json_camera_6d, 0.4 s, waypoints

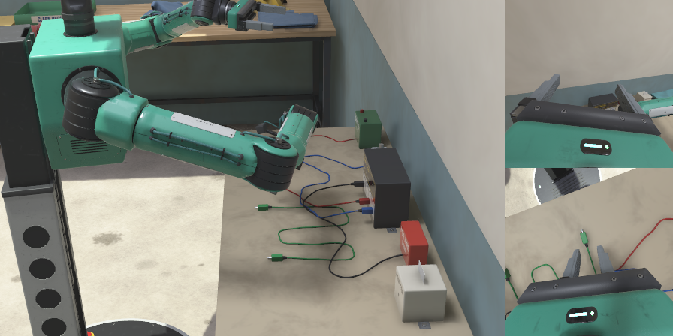R 62 50 1953, -31 83 47, 12 -45 88, 33. L 63 -411 1957, 95 17 -26, -31 54 -78, 110. Camera 993, -4 -89 -45
{"right": {"position": [0.062, 0.050, 1.953], "rotation": [-0.942, -0.333, -0.040, 0.123, -0.452, 0.884], "gripper": 0.033}, "left": {"position": [0.063, -0.411, 1.957], "rotation": [-0.005, -0.827, -0.563, -0.314, 0.536, -0.784], "gripper": 0.110}}

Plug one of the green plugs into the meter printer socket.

{"right": {"position": [0.040, 0.067, 1.956], "rotation": [-0.949, -0.274, -0.155, -0.018, -0.446, 0.895], "gripper": 0.033}, "left": {"position": [0.063, -0.411, 1.956], "rotation": [-0.006, -0.826, -0.564, -0.314, 0.537, -0.783], "gripper": 0.110}}
